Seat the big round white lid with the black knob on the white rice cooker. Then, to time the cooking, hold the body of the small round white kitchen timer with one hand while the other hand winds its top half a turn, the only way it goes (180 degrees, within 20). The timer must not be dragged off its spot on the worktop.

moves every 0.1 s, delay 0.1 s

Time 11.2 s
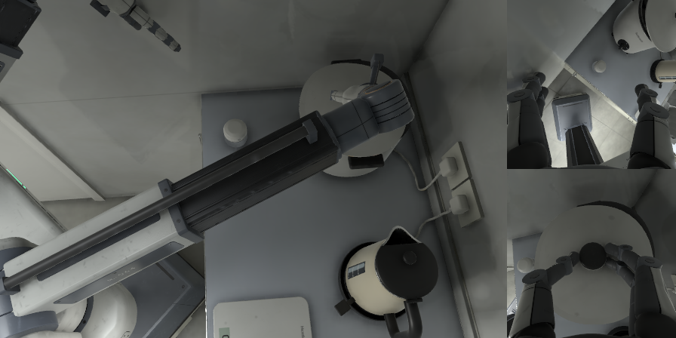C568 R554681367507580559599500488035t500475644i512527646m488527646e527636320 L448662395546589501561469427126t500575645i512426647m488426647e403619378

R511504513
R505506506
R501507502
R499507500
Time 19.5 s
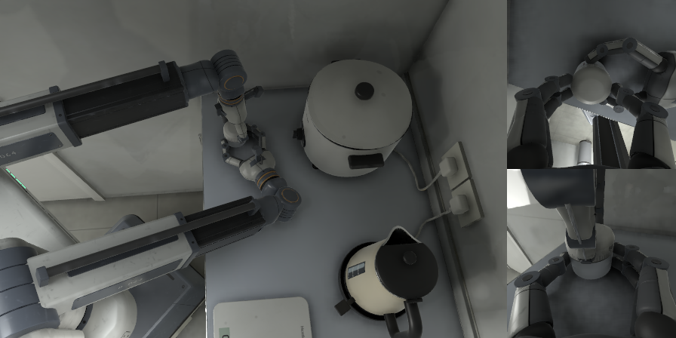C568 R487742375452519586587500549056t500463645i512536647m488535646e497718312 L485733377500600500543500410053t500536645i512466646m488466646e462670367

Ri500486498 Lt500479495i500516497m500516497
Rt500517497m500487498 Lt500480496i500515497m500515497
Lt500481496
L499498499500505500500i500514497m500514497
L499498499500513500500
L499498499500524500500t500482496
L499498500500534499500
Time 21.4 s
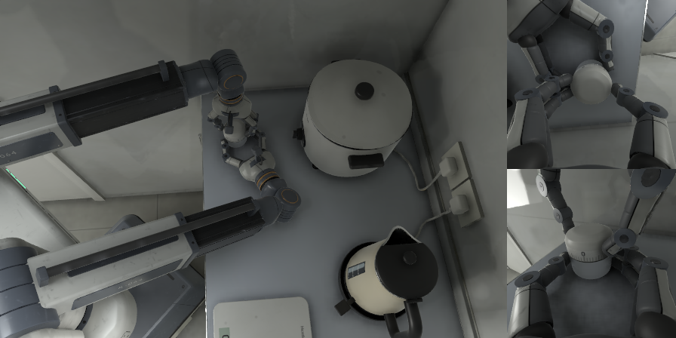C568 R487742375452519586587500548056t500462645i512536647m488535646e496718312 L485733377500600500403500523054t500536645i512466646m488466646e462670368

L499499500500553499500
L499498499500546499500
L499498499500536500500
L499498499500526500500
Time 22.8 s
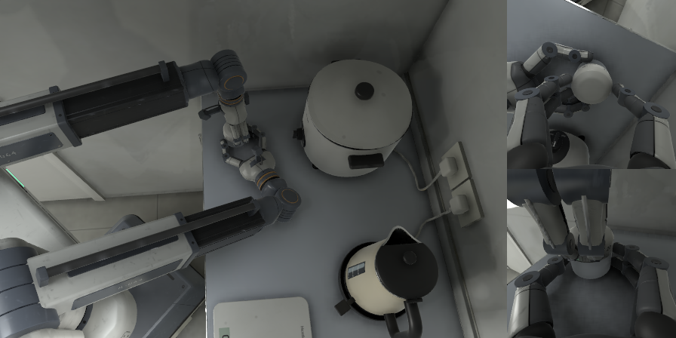C568 R487742375452519586587500549059t500460646i512537647m488536647e496718312 L485733377500600500465500594057t500539645i512464647m488464647e462670367

Rt500492500i500508500m500509500 Lt500507500i500492500m500492500
Rt500493500i500508500 Lt500509500i500491500m500491500
Rt500495500 Lt500506500
hold
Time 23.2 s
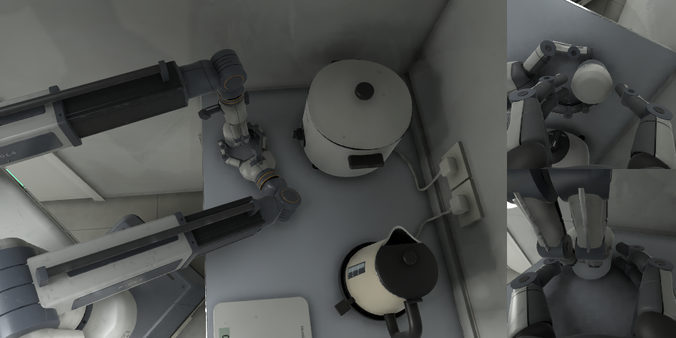C568 R487742375452519586587500549073t500453646i512544647m488544647e496718312 L485733377500600500465500594072t500546645i512456647m488457647e462669367

hold
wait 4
R500498497 L499496499
R502498494 L499492499
R506496486t500492500i500508500m500509500 L499484500t500508500i500492500m500492500
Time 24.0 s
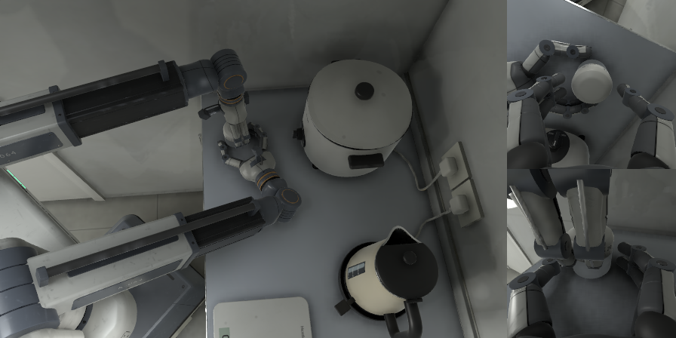C568 R487742374452519586587500549076t500453645i512546647m488545646e497718312 L485732377500600500465500594076t500547645i512454647m488454646e462669367

R511495478t500488500i500512500m500513500 L499475500t500512500i500488500m500488500
R515491471 L499467500
R517486469t500494500 L499461499500501500500m500493500
R516481470m500502500 L499460500
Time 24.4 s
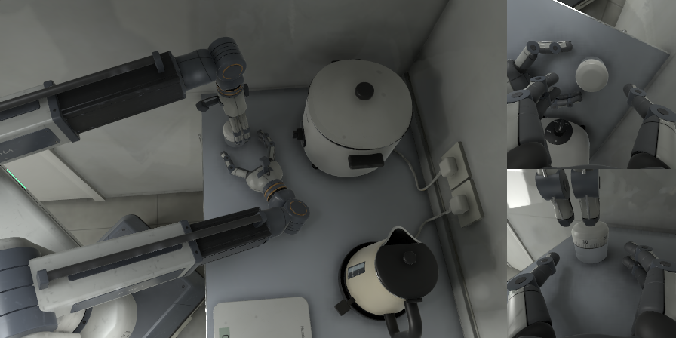C568 R491740367452519586587500549096t500443646i512555647m488556647e500717305 L485724377500600500465500594095t500557645i512445647m488445647e462662367

R514478473 L499462500
R510480479 L499469500
R506484486 L499479500
R503490493 L499488500
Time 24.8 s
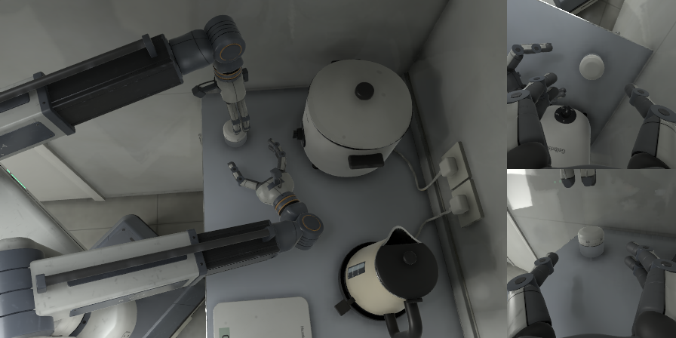C568 R498732355452519586587500549099t500441646i512557647m488558647e505710296 L485708377500600500466500594099t500559645i512443647m488442647e462650367

hold
hold
R499499500
hold
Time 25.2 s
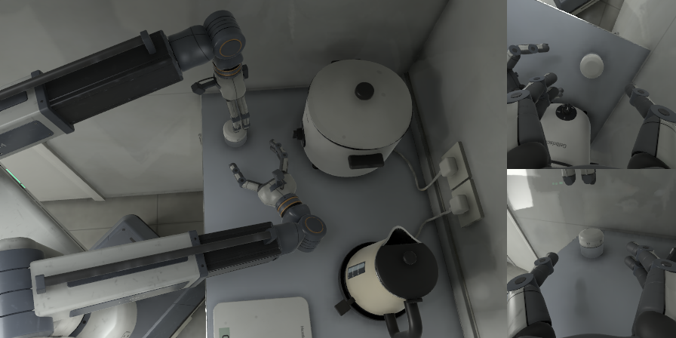C568 R498731354452519586587500549099t500441646i512557647m488558647e505709295 L485707377500600500466500594099t500559645i512443647m488442647e462647368

hold
hold
hold
hold
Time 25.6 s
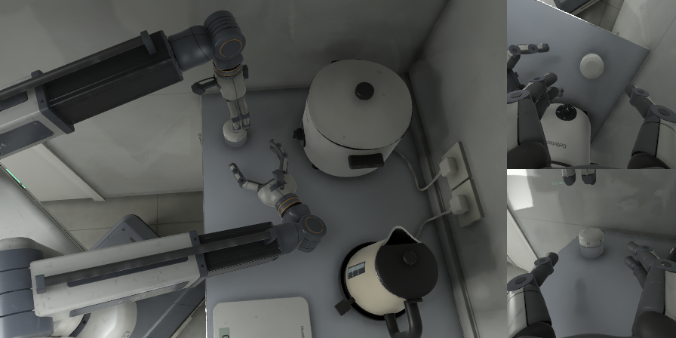C568 R498731354452519586587500549099t500441646i512557647m488558647e505709295 L485707377500600500466500594099t500559645i512443647m488442647e462648368

hold
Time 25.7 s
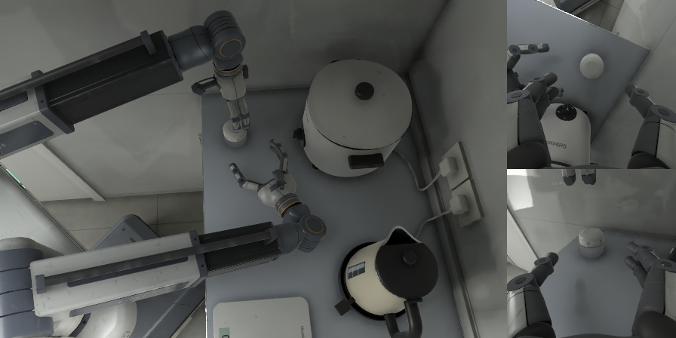C568 R498731354452519586587500549099t500441646i512557647m488558647e505709295 L485707377500600500466500594099t500559645i512443647m488442647e462648368

hold
hold
hold
hold
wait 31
done
